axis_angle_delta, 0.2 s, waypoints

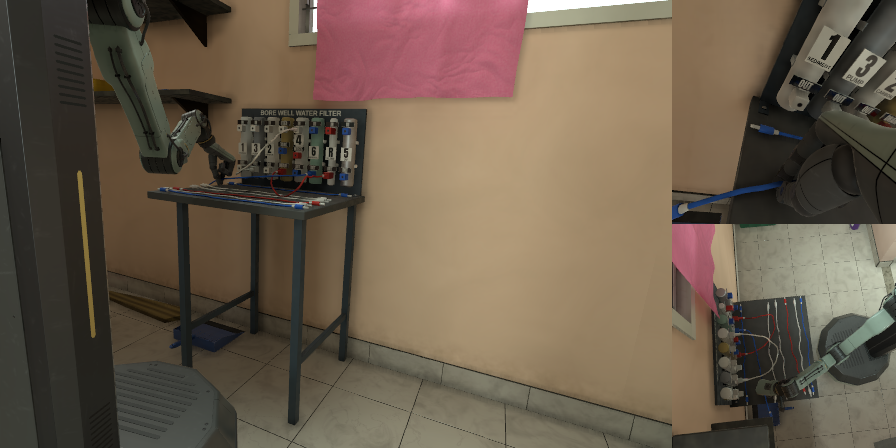R 758 174 745, 8 12 -99, 85 -53 0, 0, tips 13 53 147, 23 63 151, 8 55 75, -13 52 68. Base. Camera -565 -648 887, 95 23 -20, 24 -97 5

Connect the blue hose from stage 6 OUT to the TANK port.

position: 0.0 0.1 0.0; rotation: -0.08 -0.27 0.96 0.2; thumb: 0.8 0.5 0.0; index: 0.2 -1.1 -0.4; ring: 0.0 0.0 0.0
base: 0.0 0.0 0.0
